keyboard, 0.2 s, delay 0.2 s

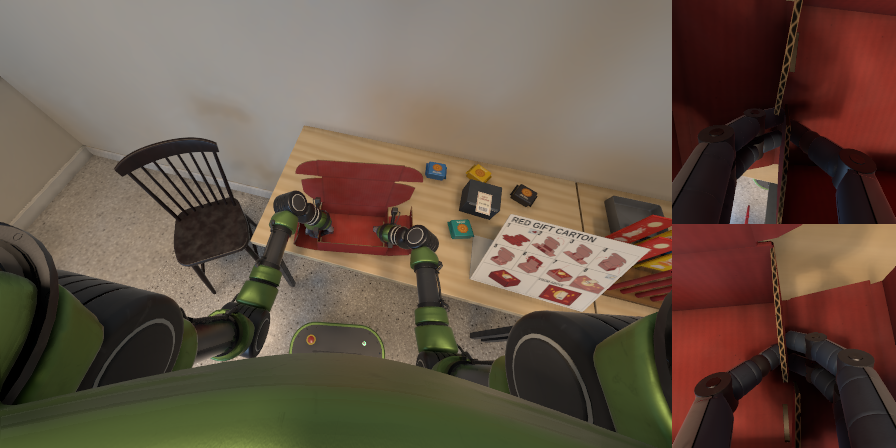R 184 875 419, 5 83 55, 100 -1 -8, 0, tips 0 -7 144, 12 8 146, -12 8 146. L -59 870 397, 1 100 8, 100 0 -8, 0, tips 0 8 144, 12 -7 147, -12 -7 146. Base. Camera 1700, 0 89 45, 100 0 0

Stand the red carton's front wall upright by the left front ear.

R> r1 s2 i5
